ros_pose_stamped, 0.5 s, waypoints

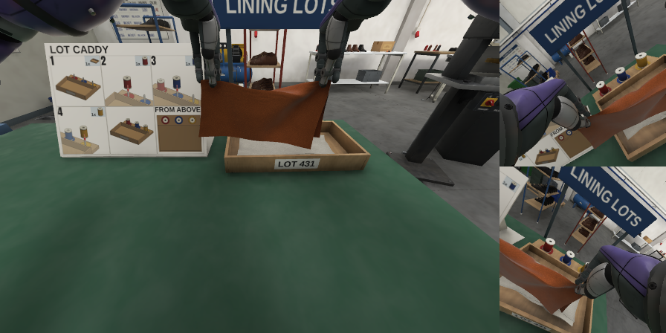R 627 -111 210, 10 1 -100, 99 7 10, 0, tips 16 37 125, 22 50 125, 3 49 126, -13 47 121. L 610 113 210, 10 1 -100, -99 -7 -10, 0, tips 15 -37 126, 23 -52 126, 3 -52 126, -13 -47 122. Base. Camera 234 7 271, 80 6 -60, 8 -100 0
right_pose: {position: {x: 0.6274, y: -0.1111, z: 0.2101}, orientation: {x: 0.682, y: 0.730, z: 0.036, w: 0.033}}
right_gripper: {position: 0.0000}
right_thumb: {thumb_x: 0.0157, thumb_y: 0.0366, thumb_z: 0.1251}
right_index: {index_x: 0.0219, index_y: 0.0497, index_z: 0.1255}
right_middle: {middle_x: 0.0035, middle_y: 0.0491, middle_z: 0.1259}
right_ring: {ring_x: -0.0127, ring_y: 0.0472, ring_z: 0.1212}
left_pose: {position: {x: 0.6101, y: 0.1130, z: 0.2102}, orientation: {x: -0.732, y: 0.679, z: -0.032, w: 0.037}}
left_gripper: {position: 0.0001}
left_thumb: {thumb_x: 0.0154, thumb_y: -0.0371, thumb_z: 0.1256}
left_index: {index_x: 0.0226, index_y: -0.0520, index_z: 0.1262}
left_middle: {middle_x: 0.0030, middle_y: -0.0525, middle_z: 0.1263}
left_ring: {ring_x: -0.0127, ring_y: -0.0472, ring_z: 0.1219}
base: {forward: 0.0000, left: 0.0000, turn_left: 0.000}

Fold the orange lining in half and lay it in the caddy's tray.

right_pose: {position: {x: 0.6479, y: -0.1421, z: 0.2234}, orientation: {x: 0.676, y: 0.735, z: 0.042, w: 0.039}}
right_thumb: {thumb_x: 0.0173, thumb_y: 0.0569, thumb_z: 0.1174}
right_index: {index_x: 0.0199, index_y: 0.0380, index_z: 0.1206}
right_middle: {middle_x: 0.0042, middle_y: 0.0438, middle_z: 0.1226}
right_ring: {ring_x: -0.0127, ring_y: 0.0470, ring_z: 0.1211}
left_pose: {position: {x: 0.6295, y: 0.0813, z: 0.2236}, orientation: {x: -0.735, y: 0.676, z: -0.039, w: 0.044}}
left_gripper: {position: 0.0000}
left_thumb: {thumb_x: 0.0173, thumb_y: -0.0602, thumb_z: 0.1176}
left_index: {index_x: 0.0199, index_y: -0.0375, index_z: 0.1203}
left_middle: {middle_x: 0.0044, middle_y: -0.0459, middle_z: 0.1235}
left_ring: {ring_x: -0.0126, ring_y: -0.0475, ring_z: 0.1217}
